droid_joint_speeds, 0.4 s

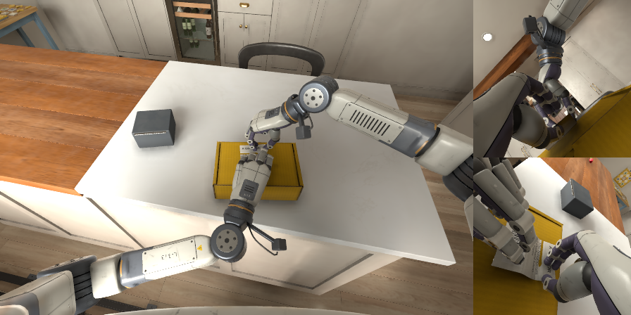R joints 66 38 -73 94 88 -58 -27, 553 -75 95, 1 1 -100, 26 97 1, 14, tips 16 37 122, 24 66 125, 6 66 126, -10 40 66, -22 39 60. L joints 22 20 -75 113 -70 -58 77, 477 -67 119, 88 -20 -44, -38 28 -88, 23, tips 12 -25 125, 23 -63 125, 6 -63 125, -10 -40 66, -22 -39 59. Torso joints 927. Base. Head 0 52. Camera 124 0 592, 62 0 -79, 0 -100 0

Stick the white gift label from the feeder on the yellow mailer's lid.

[-0.02, 0.01, -0.01, 0.00, -0.01, 0.00, 0.02, 0.83, -0.003, -0.017, 0.005, 0.000, 0.000, 0.000, 0.000, 0.000, 0.000, 0.000, 0.000, 0.000, 0.000, 0.000, 0.000, -0.04, -0.08, 0.03, 0.01, 0.07, -0.09, -0.08, 0.80, 0.000, -0.002, -0.001, 0.000, -0.005, 0.000, 0.000, -0.002, 0.000, 0.000, 0.000, 0.000, 0.000, 0.000, 0.000, 0.000, 0.000, 0.000, 0.000, 0.00, 0.00]
